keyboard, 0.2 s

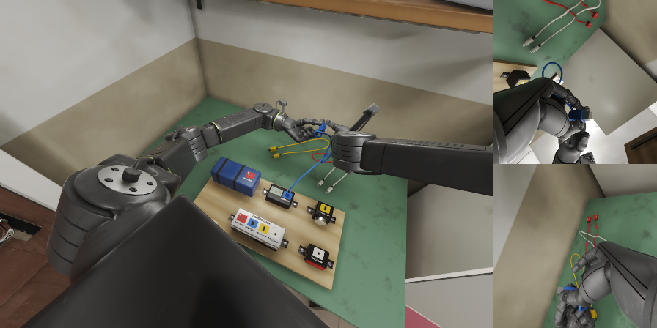R 252 364 405, -21 24 95, 78 62 2, 21, tips 12 16 105, 13 62 106, 6 37 62, -8 34 55, -18 32 50. L 228 386 431, 66 -63 -41, -52 -78 35, 2, tips 8 -29 103, 20 -48 105, 5 -38 53, -9 -36 47, -18 -36 42. Base. Head 40 53. Camera 635, 0 80 60, 100 0 0

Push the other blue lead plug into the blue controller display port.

R> a4 r1 q1 l1 L> a1 f1 k5 j1 x2
